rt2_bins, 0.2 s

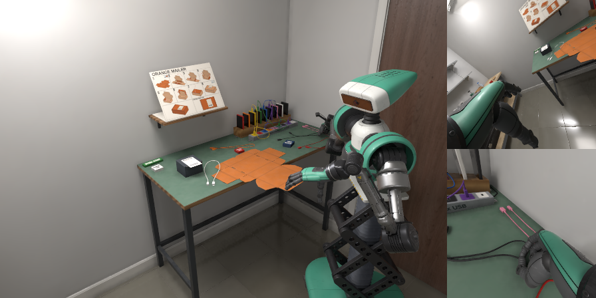R 47 -847 852, 39 -12 -91, -31 -95 -1, 0, tips 17 41 107, 19 53 109, 7 45 63, -10 43 56, -21 42 51. L 370 341 1129, 24 -13 -96, -84 46 -27, 96, tips 15 12 123, 21 -106 124, 4 -106 125, -13 -107 122, -28 -104 102. Base. Camera 586 1335 1763, 6 -91 -42, -100 -5 -4

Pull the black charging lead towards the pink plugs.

0 128 128 128 128 128 128 255 128 128 128 128 129 128 128 128 128 128 128 129 128 128 128 128 128 128 128 128 128 0 128 128 128 128 128 128 128 128 128 128 128 128 128 128 128 128 128 128
